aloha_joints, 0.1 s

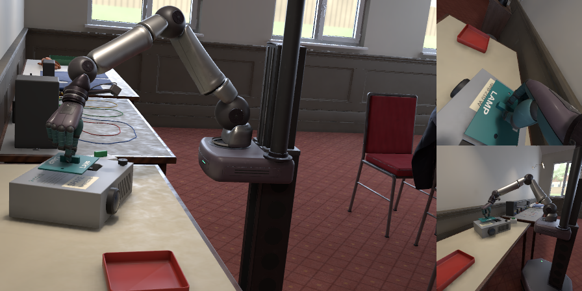R joints 0 40 37 82 7 38 -52, 551 321 151, 0 0 -100, 31 95 0, 1, tips 15 34 124, 16 56 126, 7 45 63, -10 43 56, -22 41 51. Torso joints 596. Camera 473 1743 539, -20 -95 -23, -98 19 9
[0.000, 0.696, 0.639, 1.432, 0.115, 0.662, -0.909, 0.02, 0.015, 0.034, 0.124, 0.016, 0.056, 0.126, 0.007, 0.045, 0.063, -0.010, 0.043, 0.056, -0.022, 0.041, 0.051, 0.596]

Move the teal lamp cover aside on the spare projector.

[-0.058, 0.738, 0.612, 1.394, 0.092, 0.633, -0.878, 0.00, 0.016, 0.045, 0.121, 0.018, 0.043, 0.122, 0.007, 0.045, 0.063, -0.010, 0.043, 0.056, -0.021, 0.041, 0.052, 0.596]
